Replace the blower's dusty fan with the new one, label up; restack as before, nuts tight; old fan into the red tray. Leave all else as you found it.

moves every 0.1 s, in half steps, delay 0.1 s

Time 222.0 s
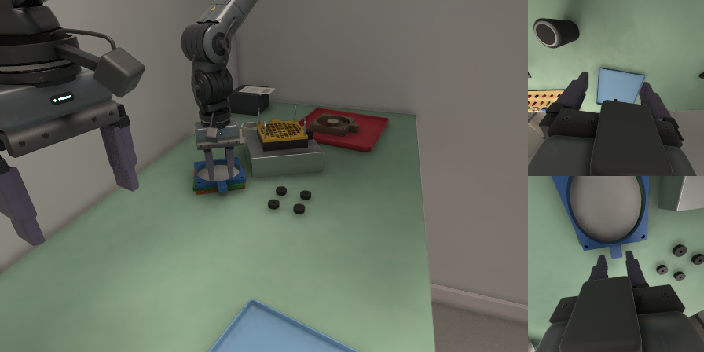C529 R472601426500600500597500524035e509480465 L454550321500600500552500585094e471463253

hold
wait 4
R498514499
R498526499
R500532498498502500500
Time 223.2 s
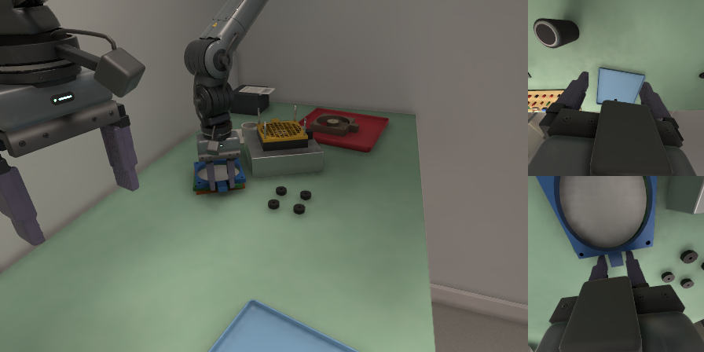C529 R471609425500600500597500523035e509487462 L454550321500600500552500585094e470463253

R500502502
hold
hold
R500500500500500500465
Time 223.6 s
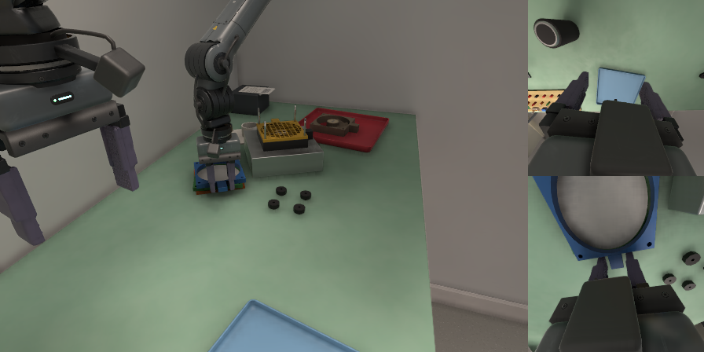C529 R471610425500600500597500523035e509487462 L454550321500600500552500585094e470463253

hold
hold
hold
hold
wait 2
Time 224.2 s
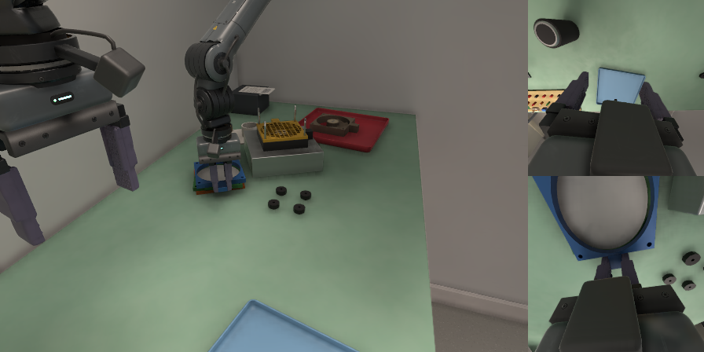C529 R471610425500600500597500523021e509487462 L454550321500600500552500585094e470463253

hold
R500494500
R500484500
R500460502
R502438501
R508416506502502500500
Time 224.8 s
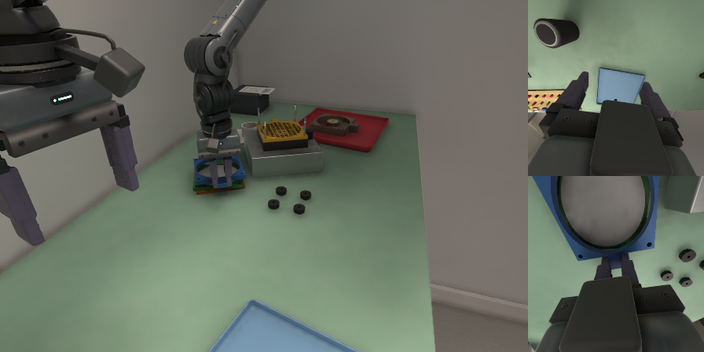C529 R472603426500600500597500523021e509481465 L454550321500600500552500585094e471463253

R519404512
R532406523500502500500
R547414532
R564434542500504498500
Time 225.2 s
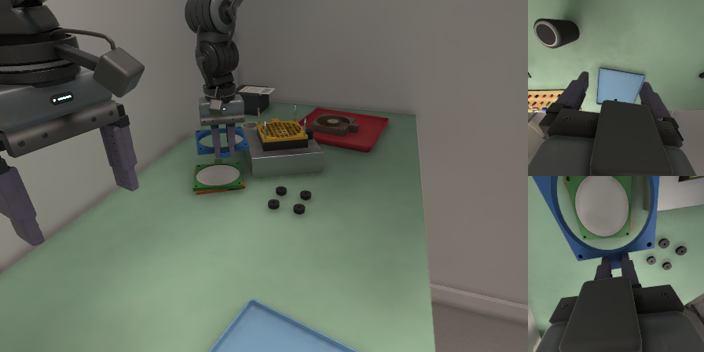C529 R477583429499600500598501522021e513466478 L454550321500600500552500585094e471463253

R576456552
R584478558500502500500
R586492559500502500500
R586500557
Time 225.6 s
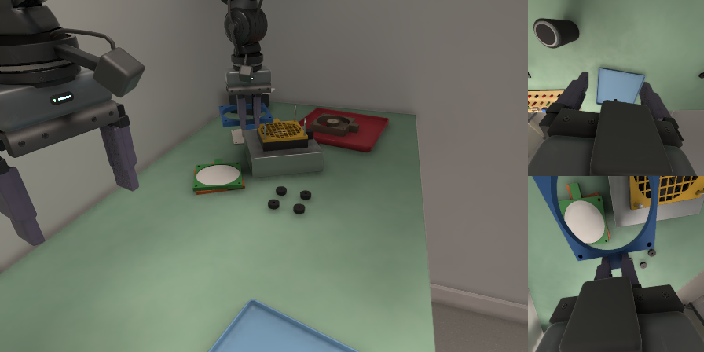C529 R496574443499600500598501520021e527459493 L454550321500600500552500585094e471463253

R583504554500502498500e584512560
R567506546e577520547
R549510533500502500500
R525512517
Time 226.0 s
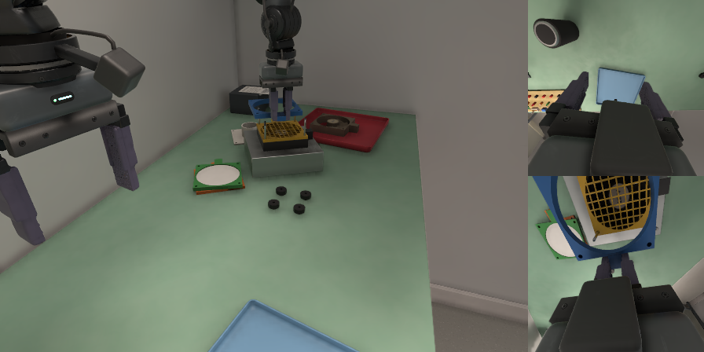C529 R510575453500600500598500518021e543461504 L454550321500600500552500585094e470462253

R510514508
hold
R500502500
hold
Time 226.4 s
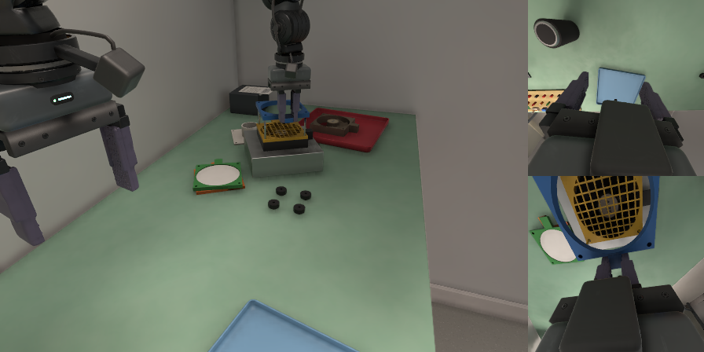C529 R512577454499600500598501518021e544462504 L454550321500600500552500585094e470462253

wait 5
R498502500
R498504500500502500500
R498506500
R500508500
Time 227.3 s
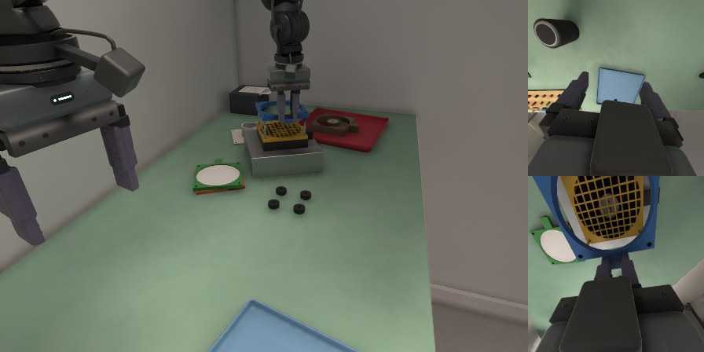C529 R512578454500600500599501517021e544463504 L454550321500600500552500585094e470462253

R500512500
R500514500
hold
R500502502
